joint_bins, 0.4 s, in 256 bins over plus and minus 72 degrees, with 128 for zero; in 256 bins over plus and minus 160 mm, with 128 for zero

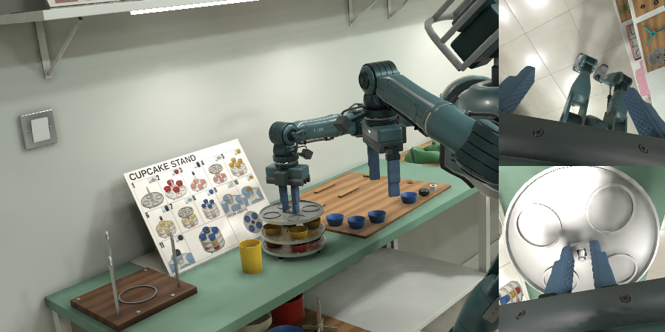R joints 82 25 -79 76 -99 96 -16, 545 -129 119, -1 0 -100, -91 42 1, 21. L joints 126 68 -93 126 -61 106 -104, 311 268 302, 0 0 -100, 26 -97 0, 110. Torso joints 383. Base. Camera 366 1520 689, 16 -95 -26, -98 -14 -10

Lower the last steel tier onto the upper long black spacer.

127 128 127 128 127 127 128 26 128 128 128 128 128 128 128 255 128 128 128 128
